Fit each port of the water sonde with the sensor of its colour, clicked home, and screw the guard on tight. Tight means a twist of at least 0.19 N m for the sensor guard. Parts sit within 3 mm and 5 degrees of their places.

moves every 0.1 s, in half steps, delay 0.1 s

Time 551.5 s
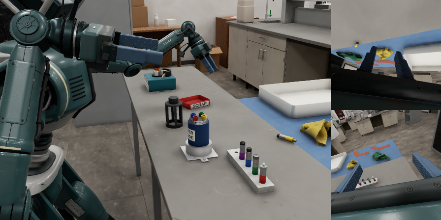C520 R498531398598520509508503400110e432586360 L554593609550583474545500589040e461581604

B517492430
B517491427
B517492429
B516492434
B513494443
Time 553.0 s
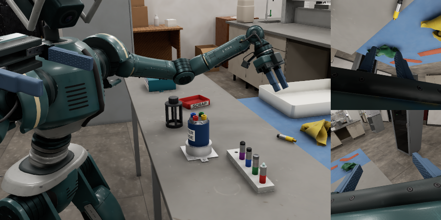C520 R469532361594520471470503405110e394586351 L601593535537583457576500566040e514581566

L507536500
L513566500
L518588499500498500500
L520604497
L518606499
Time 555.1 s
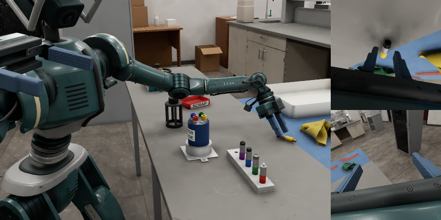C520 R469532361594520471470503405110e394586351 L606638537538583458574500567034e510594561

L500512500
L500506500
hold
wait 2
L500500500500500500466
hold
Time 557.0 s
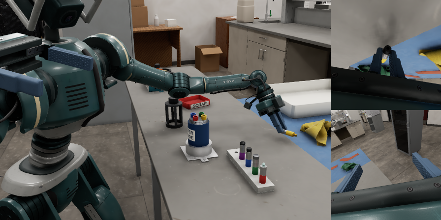C520 R469532361594520471470503405110e394586351 L606633537538583459574500567016e510594562

L482396497514530485500
L480388497515532484500
L479386494515534484500
L479390494514534485500
L482408497514534485500
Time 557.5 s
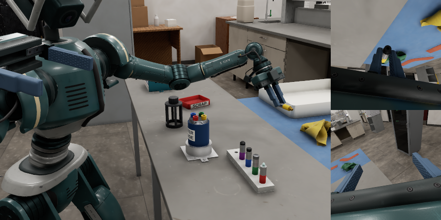C520 R469532361594520471470503405110e394586351 L601605536538583459588481544016e510587568

L488434499513532482500
L494462498518542479500
L498484499527562470500
L500498500534576461500
L502500501538584456500
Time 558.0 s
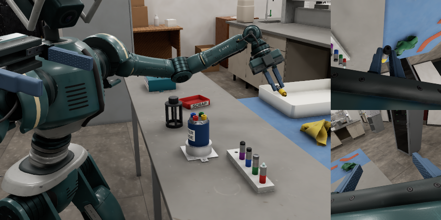C520 R469532361594520471470503405110e394586351 L599593535537583459592462506016e512580570

L500500500536578459500
L500500500530566467500
L500500500520544477500
L500500500508520489500
L500500500502506497500
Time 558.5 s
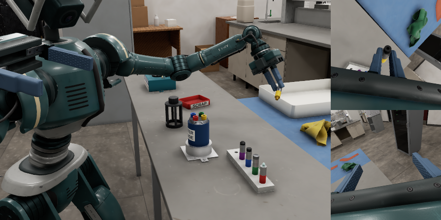C520 R469532361594520471470503405110e394586351 L599593535538583459559444442016e511579572

hold
hold
B499500504
B496502515
B492503531
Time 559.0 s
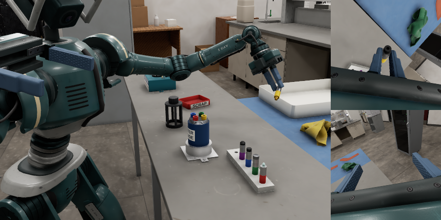C520 R470532361594520472471503404110e394586351 L598593537538583459559444441016e511579572

B488505546
B485505558
B483506567
B482506572
B482507572
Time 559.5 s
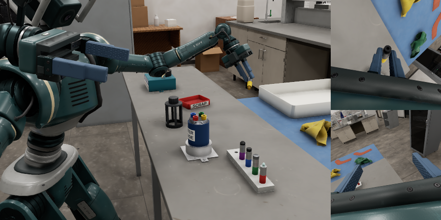C520 R486532379597520491490503401110e411586353 L578593576545583467569444454016e488579591

B483506568
B485505560
B487504548
B491503534
B495502518
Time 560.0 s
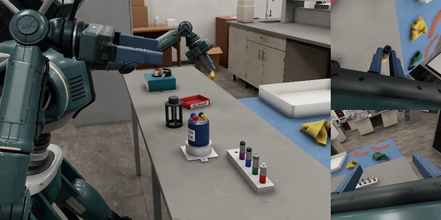C520 R499531400597520511510503401110e434586361 L548593611551583477577444469016e453579610

L501500498
hold
hold
hold
hold
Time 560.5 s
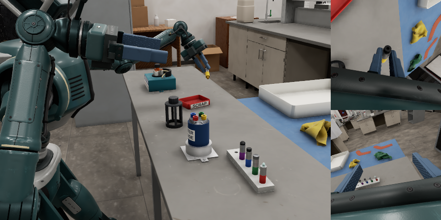C520 R500532403597520514513503401110e436586362 L543593616552583479578444471016e448579612

L498498486502504497500
L497498470508510493500
L494496448514518488500
L490494430518524486500
L488494419520528483500
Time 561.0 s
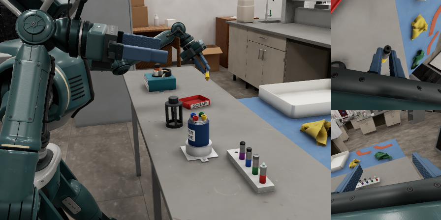C520 R500532403597520514513503401110e436586362 L542593608555581480571442460016e446581613

L490494417520530483500
L490494420520530483500
L492496421520528483500
L490496423520528483500
L490496423520530483500
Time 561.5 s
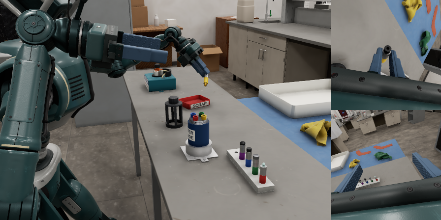C520 R500532403597520514513503401110e436586362 L540591587562576480548443433016e441584614

L490498423520530483500
L490498423522530481500
L490496423522528481500
L490498423520528483500
L490498423520530483500
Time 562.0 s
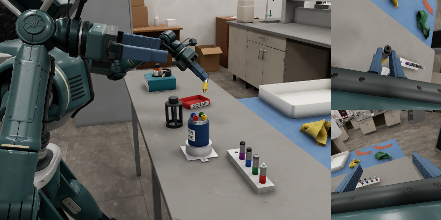C520 R500532403597520514513503401110e436586362 L537591567568569477519453414016e441587613

L490498423520530483500
L490496423522530481500
L490496423522528481500
L489496422520528483500
L489496422520528483500
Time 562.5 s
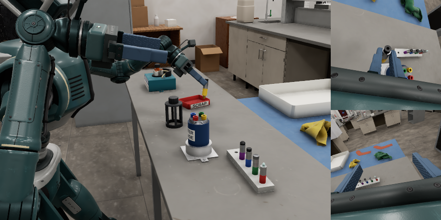C520 R500532403597520514513503401110e436586362 L535590546572563471488470405016e446589609

L490498423520530483500
L489498422522530481500
L489498422520528483500
L488500423518526483500
L490504430515520486500
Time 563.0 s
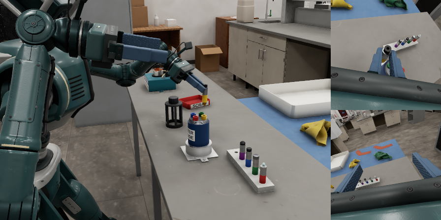C520 R500532403597520514513503401110e436586362 L532589528573558464463490408016e454592602

L491508438510514490500
L492510454505508496500
L494508471
L498504486
hold
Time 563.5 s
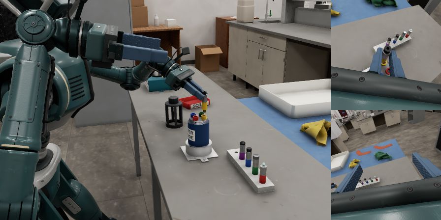C520 R500532403597520514513503401110e436586362 L530591513573556461452500412016e460594595

L500500500
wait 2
L497502498
L495506494
L496510495
L500514497
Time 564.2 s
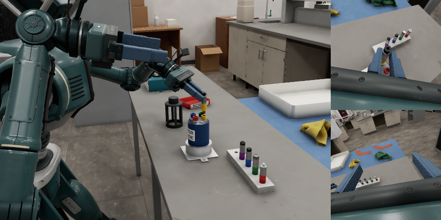C520 R500532403597520514513503401110e436586362 L529592512573556461453500412016e460595595

L500518500
L500520500
L503526500502500501500
L504528498502500504500
L504530498502500507500
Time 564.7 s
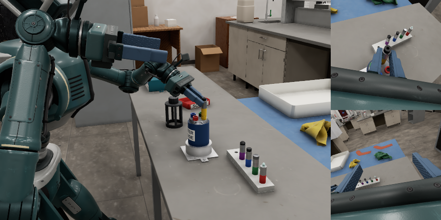C520 R500532403597520514513503401110e437586362 L529596512573556460452500412016e458597595

L507540498504500508500
L507540498504500511500
L508542496
hold
hold
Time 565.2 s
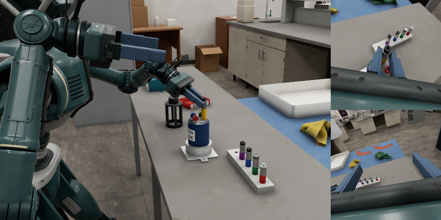C520 R500531403597520514513503401110e437586362 L530597512573555461452500412017e458598594

hold
L504524498502500507500
L500512500501500506500
L499504502500500503500
L497498500
L497496500
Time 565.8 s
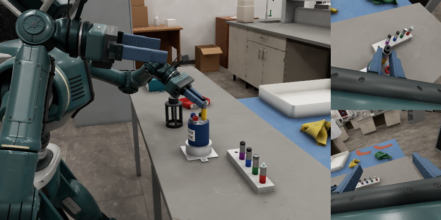C520 R500532403597520514513503401110e436586362 L529597512573555460452500412016e458598595

hold
L497496500500500500500
hold
hold
L497496500500500500515
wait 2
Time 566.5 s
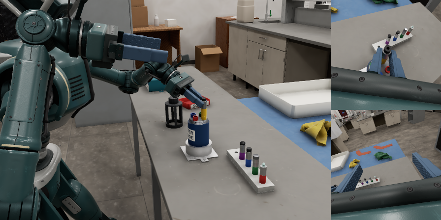C520 R501531403597520514513503401110e436586362 L529597512573556461453500412021e458598594

hold
hold
L494498505
L483496510
L466492512500496500500
L455486506500494500500
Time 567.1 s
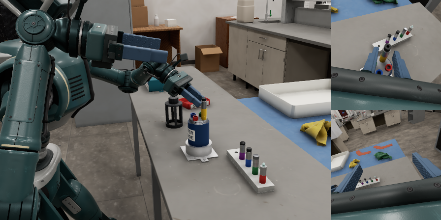C520 R500532403597520514513503401110e436586362 L527596513573556461453500412031e457597596

L462476481500492500500
L479468452500488500500
L499464424500486500500
L517466410500486500500
L534472405500488500500
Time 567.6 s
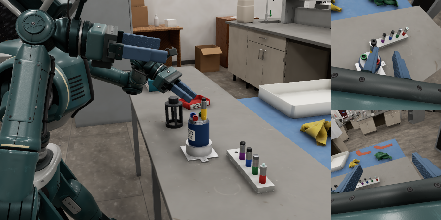C520 R500532403597520514513503401110e436586362 L521589505576555467461500408031e465597587

L544482408500488500500e561460406
L553498412500486500500e554438428
L560514420500486497500e546428442
L567534430500486497500e534434451
L568552443498488499500e525444454
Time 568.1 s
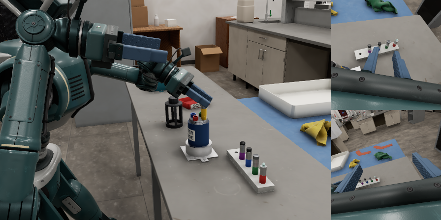C520 R500532403597520514513503401110e436586362 L533586482580555477472500404031e481585563

L567566458498488499500e518450459
L563578470498488499500e513462460
L556580479498490499500e508476459
L546574485499492502500e505484464
L533556492499494502500e502490474
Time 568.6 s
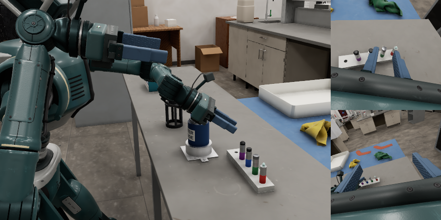C520 R500531403597520514513503401110e436586362 L548601471583554486482501402031e486574551

L520536497e501494486
L507518500
hold
hold
hold
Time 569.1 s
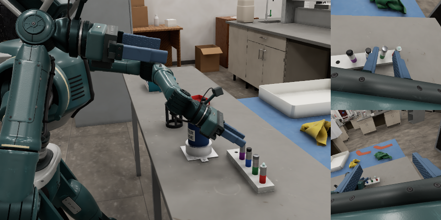C520 R500532403597520514513503401110e437586362 L554612469583554488486500401031e486572547

L508514499
L517528498e501498486
L526546495e500500477
L532552494e496512475
L531558496e494526471
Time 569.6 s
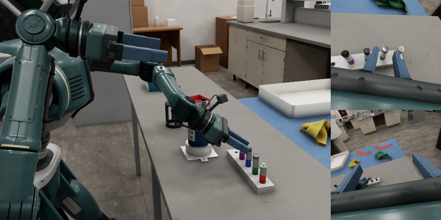C520 R500532403597520514513503401110e436586362 L558619469583555488486500401031e486572545

L528548496
L521536496
L514522498
L506510499
hold
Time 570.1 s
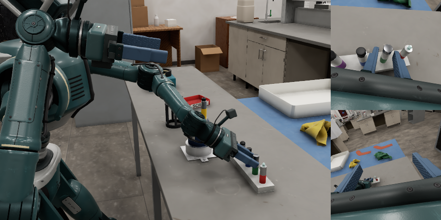C520 R500532403597520514513503401110e436586362 L563629468583555488486500401031e485578539

hold
L502500501500500500469
hold
L500500500
hold
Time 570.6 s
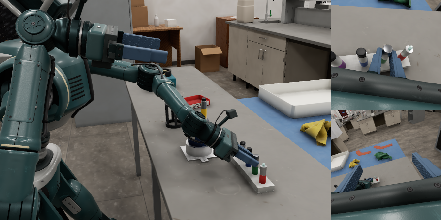C520 R500532403597520514513503401110e436586362 L564629468583555488486500401017e484578539

hold
hold
L500494500
L500486500
L500468500
L497452500
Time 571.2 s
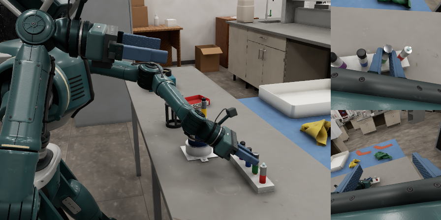C520 R500532403597520514513503401110e436586362 L564627468583555488486500401016e485577539

L484436501500504500500
L466426502500508500500
L448416503500510500500
L435412504500512500500e505446554
L428412509500514500500e501444558
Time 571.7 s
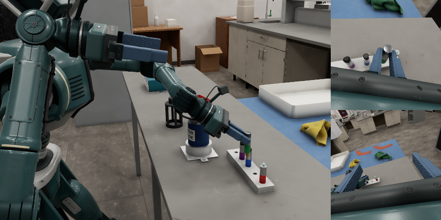C520 R500532403597520514513503401110e437586362 L555608468582555483480500402016e487569547

Re502500501 L424420518500514500500e497448560
L420432530500514500500e492456571
L415444544500514500500
L418458559500514500500
L424478575502516501500
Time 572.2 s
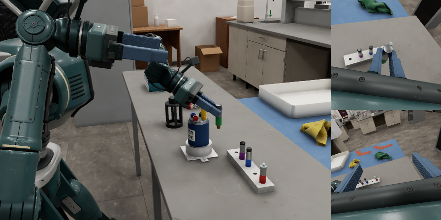C520 R500532403597520514513503401110e437587362 L534590476580554473467500405016e485556564

L436492589500516500500e455492614
L449504599499514502500e441498618
L463510602499514502500e428506616
L481512606500514500500e415510614
L498512606502514501500e405504606
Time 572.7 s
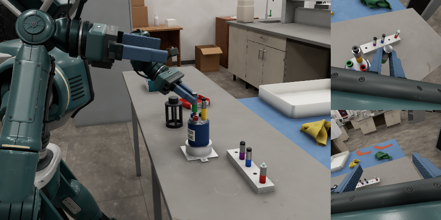C520 R500531403597520514513503401110e437586362 L521589500575554462455500411016e472555593

L512508601502514501500e404500591
L523504580500512500500e426498559
L533506550500510500500
L534510521
L528506499
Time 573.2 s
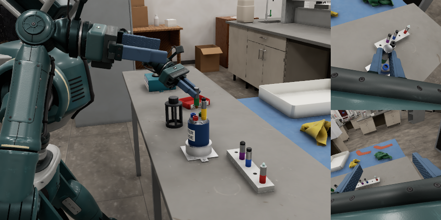C520 R500532403597520514513503401110e437586362 L524591520571555455446500416016e452555612

L516506492
L508502493
hold
hold
hold
L498504499
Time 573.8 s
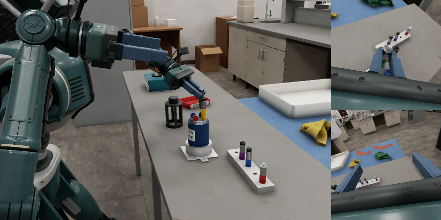C520 R500532403597520514513503401110e437586362 L529592519570555454446500416016e454556610

L498508499
L498512499
L500516500
L500518500
L500520500
